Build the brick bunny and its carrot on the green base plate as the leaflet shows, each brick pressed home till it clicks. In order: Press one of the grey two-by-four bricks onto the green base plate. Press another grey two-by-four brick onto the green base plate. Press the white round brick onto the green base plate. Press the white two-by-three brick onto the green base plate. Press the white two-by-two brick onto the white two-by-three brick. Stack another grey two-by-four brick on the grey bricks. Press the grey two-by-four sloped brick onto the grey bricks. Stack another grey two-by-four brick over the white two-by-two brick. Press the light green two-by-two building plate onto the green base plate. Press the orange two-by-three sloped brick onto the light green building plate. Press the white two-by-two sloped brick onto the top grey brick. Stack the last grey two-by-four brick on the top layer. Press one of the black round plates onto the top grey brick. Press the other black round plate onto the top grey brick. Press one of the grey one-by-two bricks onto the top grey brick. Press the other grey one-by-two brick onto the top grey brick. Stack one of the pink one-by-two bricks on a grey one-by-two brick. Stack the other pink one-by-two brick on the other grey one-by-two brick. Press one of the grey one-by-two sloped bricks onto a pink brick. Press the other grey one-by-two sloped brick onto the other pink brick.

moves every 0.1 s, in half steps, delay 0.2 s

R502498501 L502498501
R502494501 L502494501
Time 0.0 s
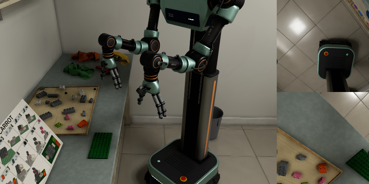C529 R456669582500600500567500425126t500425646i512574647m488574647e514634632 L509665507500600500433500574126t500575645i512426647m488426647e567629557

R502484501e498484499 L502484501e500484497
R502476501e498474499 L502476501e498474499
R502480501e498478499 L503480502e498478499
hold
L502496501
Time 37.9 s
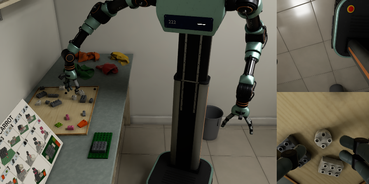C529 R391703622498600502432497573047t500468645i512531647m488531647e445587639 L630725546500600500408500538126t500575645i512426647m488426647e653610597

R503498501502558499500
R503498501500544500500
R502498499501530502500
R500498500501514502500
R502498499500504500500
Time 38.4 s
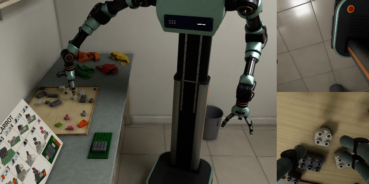C529 R391703622499600503473497596047t500468645i512531647m488531647e445588639 L630725546500600500408500538126t500575645i512426647m488426647e653610597

hold
hold
R497518499
R497540499
R502548499
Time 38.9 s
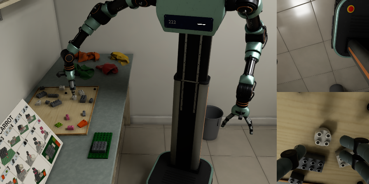C529 R391705622499600503474497597047t500468645i512531647m488531647e446591638 L630725546500600500408500538126t500575645i512426647m488426647e653610597

R502542499
R504522498
R504506498
hold
hold
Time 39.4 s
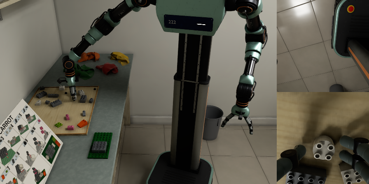C529 R391713622500600503474497597047t500467645i512531647m488531647e449602632 L630725546500600500408500538126t500575645i512426647m488426647e653610597

Rt500504500i500495500m500495500
Rt500505500
Ri500495500m500495500
Rt500505500i500495500m500495500
Rt500505500i500495500m500495500
Rt500505500i500495500m500495500
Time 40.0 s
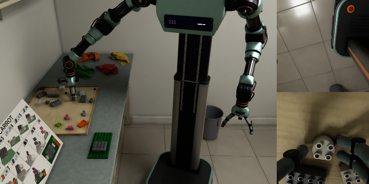C529 R391714622500600503474497597037t500472645i512527647m488526647e449602632 L630725546500600500408500538126t500575645i512426647m488426647e653610597

Rt500505500i500495500m500495500
Rt500505500i500495500m500495500
Rt500500501i500495500m500499500
Rt500504499i500496499m500496499
Rt500515494i500489496m500488496
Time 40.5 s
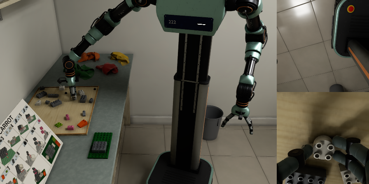C529 R391713622500600503474497597026t500478646i512520647m488521647e449602632 L630725546500600500408500538126t500575645i512426647m488426647e653610597

Rt500524489i500483493m500482493
R502494499t500519492i500487495m500486495
R501470497t500519493i500486495m500485495
R506450485499494503500
R529458448498480501500
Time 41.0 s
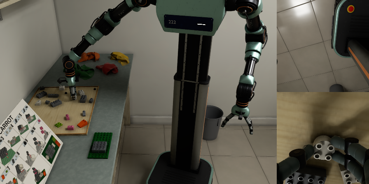C529 R391712622500600503475497597023t500479645i512519646m488519647e449599634 L630725546500600500408500538126t500575645i512426647m488426647e653610597

R550478409499468498500t500520492i500485494m500484494
R555490392499462498500
R557494387500458500500t500521491i500484494m500483494
R557494387500458500500
R558492389499460498500
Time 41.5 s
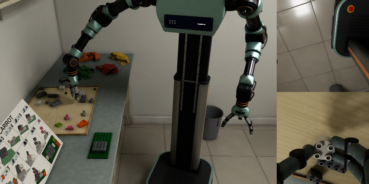C529 R401705602499600502450497587022t500479645i512518646m488519646e447594637 L630725546500600500408500538126t500575645i512426647m488426647e653610597

R558494389499460498500
R556494390500458500500
R558494389500458500500
R556494390500460500500
R558494389500460500500
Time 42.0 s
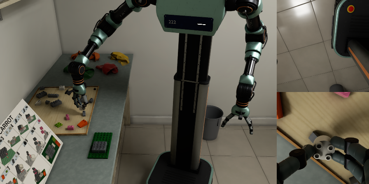C529 R414704574498600501423498564022t500480645i512518646m488519646e453607631 L630725546500600500408500538126t500575645i512426647m488426647e653610597

R558494389500460500500
R559494386498458501500
R558494389498458501500
R556494390500458500500
R556494390501458502500
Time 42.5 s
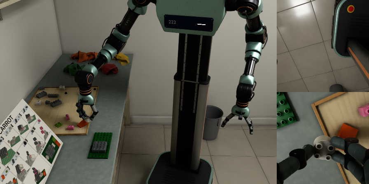C529 R431703539497600500403497525022t500480645i512518646m488519646e470627605 L630725546500600500408500538126t500575645i512426647m488426647e653610597

R557494391501460502500
R554494398500462500500
R541494421498470501500
R529496448498480501500
R514498476500490500500
